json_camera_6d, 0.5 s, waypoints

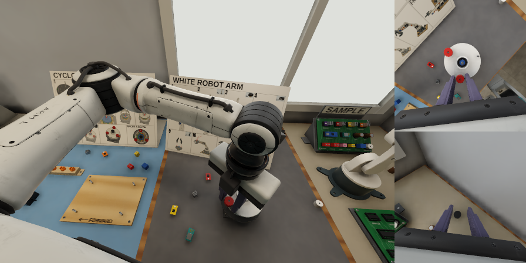R 815 129 473, 51 39 77, 50 60 -63, 44. L 85 182 390, 0 72 69, 68 51 -53, 31. Base. Head 18 44. Camera 494, 0 -72 -69
{"right": {"position": [0.815, 0.129, 0.473], "rotation": [0.702, -0.703, -0.113, 0.496, 0.597, -0.631], "gripper": 0.044}, "left": {"position": [0.085, 0.182, 0.390], "rotation": [0.735, -0.468, 0.490, 0.678, 0.508, -0.531], "gripper": 0.031}, "base": [0.000, 0.000, 0.000], "head": [0.313, 0.760]}

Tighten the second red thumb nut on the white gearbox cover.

{"right": {"position": [0.815, 0.129, 0.472], "rotation": [0.710, -0.696, -0.107, 0.495, 0.601, -0.627], "gripper": 0.044}, "left": {"position": [0.084, 0.182, 0.389], "rotation": [-0.301, -0.658, 0.690, 0.954, -0.207, 0.218], "gripper": 0.031}, "base": [-0.001, 0.000, 0.000], "head": [0.311, 0.760]}
